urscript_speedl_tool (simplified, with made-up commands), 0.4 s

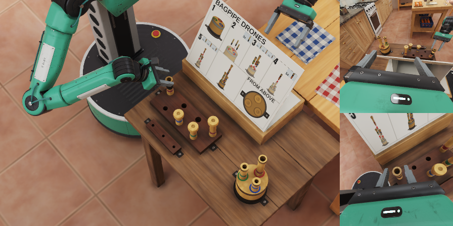R -103 1816 1050, 68 69 22, 30 0 -95, 44. L 288 1572 1053, -53 42 -74, -71 25 66, 110. Camera 1952, -5 89 45, 100 5 0

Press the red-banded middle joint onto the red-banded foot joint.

right: speedl(in_tool([-0.008, 0.002, 0.015, 0.00, 0.00, 0.00]), a=5)
right: rq_move(154)
left: speedl(in_tool([0.000, 0.000, 0.000, 0.00, 0.00, 0.00]), a=5)
left: rq_move(0)
